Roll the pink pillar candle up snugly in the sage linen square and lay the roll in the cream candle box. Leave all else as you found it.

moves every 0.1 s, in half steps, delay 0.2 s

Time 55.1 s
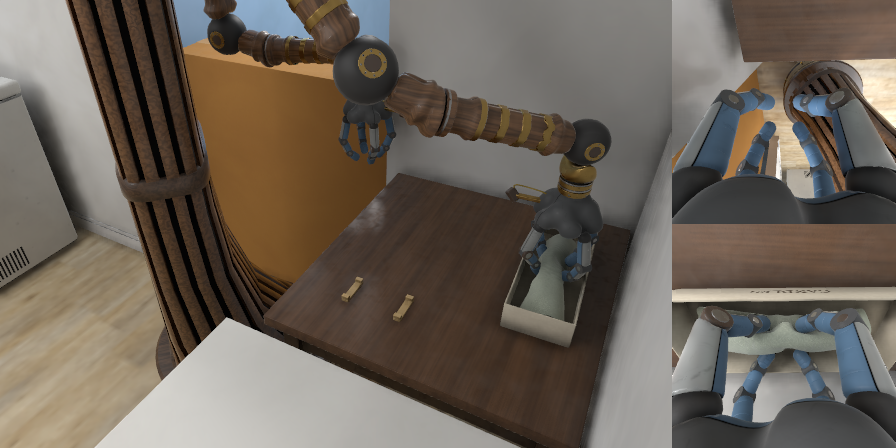C536 R605683463501600500596499528055t500461676i536499675m500535675r465501675e505578465 L513679581500600500523500403044t500532679i532500679m500468679r467500679e417606624

R475424515r487500502
R456432526i506500501
R440450538
R426466546e439536508
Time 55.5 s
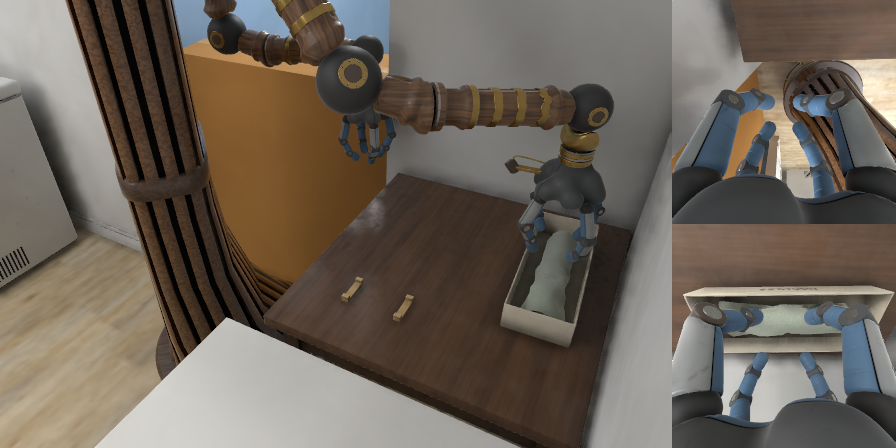C536 R601667465501600500596499528086t500447679i553500679m500552679r448500679e498580460 L513679581500600500523500403044t500532679i532500679m500468679r467500679e417606624

R421476550m500501500
R423480550
R432484543
R449488533
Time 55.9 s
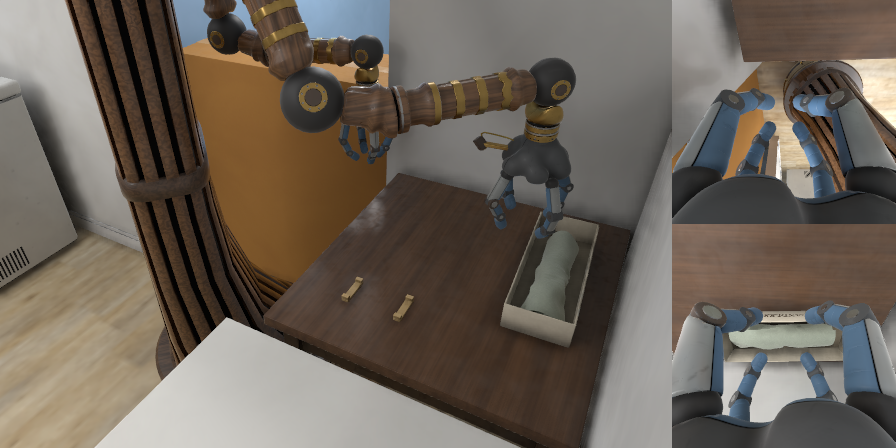C536 R586659474502600500596498528087t500447679i553500679m500553679r447500679e483589462 L512679581500600500523500403044t500532679i532500679m500468679r467500679e417606624

R468492521
R485496510
R494500503
hold
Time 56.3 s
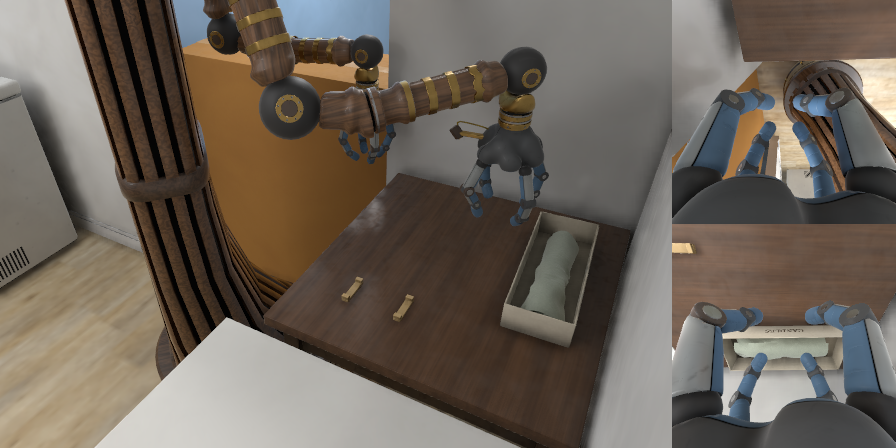C536 R577657480501600500596499528088t500447679i553500679m500554679r447500679e473595468 L512679581500600500523500403044t500532679i532500679m500468679r467500679e417606624

hold
hold
hold
hold
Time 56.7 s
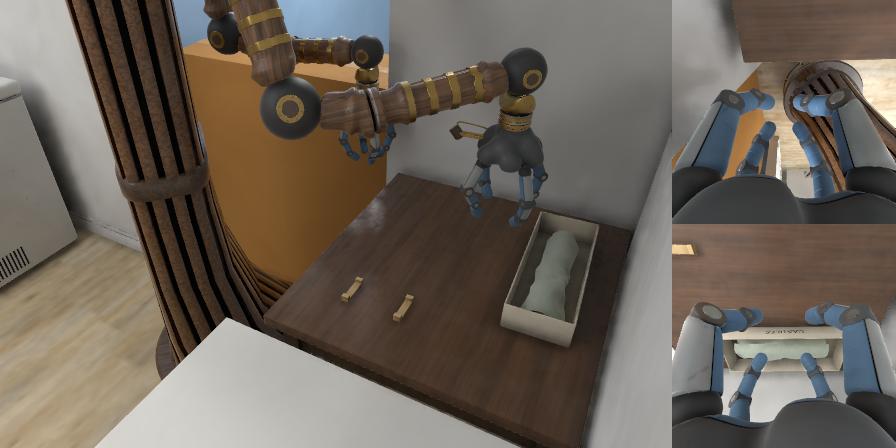C536 R577657480501600500596499528088t500447679i553500679m500554679r447500679e473595468 L513679581500600500523500403044t500532679i532500679m500468679r467500679e417606624

hold
hold
hold
hold
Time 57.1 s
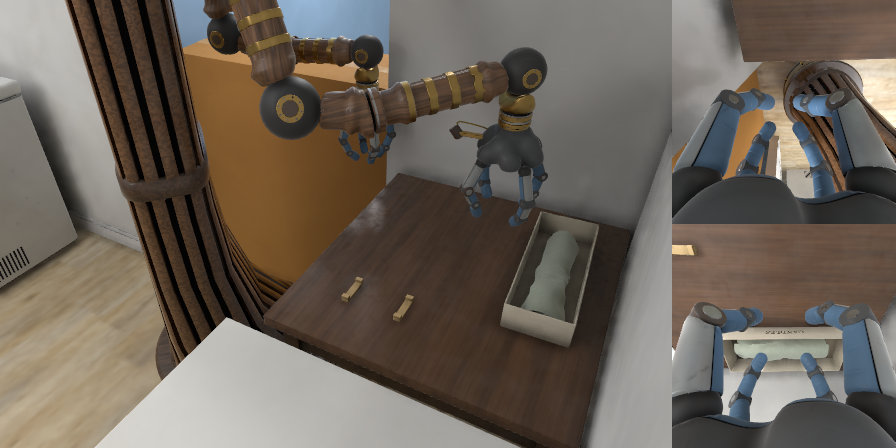C536 R577657480501600500596499528088t500447679i553500679m500554679r447500679e473595468 L513679581500600500523500403044t500532679i532500679m500468679r467500679e417606624

hold
hold
hold
hold
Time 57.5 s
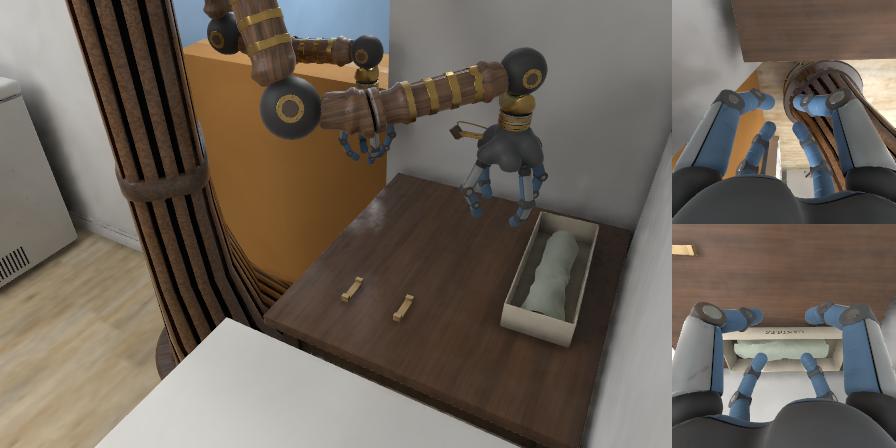C536 R577657480501600500596499528088t500447679i553500679m500554679r447500679e473595468 L513679581500600500523500403044t500532679i532500679m500468679r467500679e417606624

done
